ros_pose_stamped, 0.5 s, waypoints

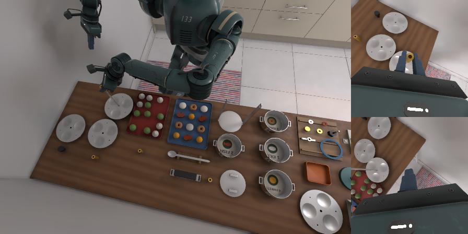R 448 -293 246, 50 -7 -86, -17 -99 -2, 0. L 557 -70 223, 50 -49 -71, -70 -71 -1, 17. Base. Camera 596 476 833, -24 -29 -93, -68 73 -6
right_pose: {position: {x: 0.4480, y: -0.2933, z: 0.2460}, orientation: {x: 0.961, y: -0.084, z: 0.262, w: 0.015}}
right_gripper: {position: 0.0000}
left_pose: {position: {x: 0.5570, y: -0.0701, z: 0.2229}, orientation: {x: 0.855, y: -0.354, z: 0.352, w: 0.142}}
left_gripper: {position: 0.0171}
base: {forward: 0.0000, left: 0.0000, turn_left: 0.000}

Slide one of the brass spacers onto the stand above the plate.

right_pose: {position: {x: 0.4481, y: -0.2932, z: 0.2463}, orientation: {x: 0.961, y: -0.084, z: 0.262, w: 0.015}}
left_pose: {position: {x: 0.5563, y: -0.0683, z: 0.2160}, orientation: {x: 0.855, y: -0.354, z: 0.352, w: 0.142}}
left_gripper: {position: 0.0103}
base: {forward: 0.0001, left: -0.0001, turn_left: 0.000}
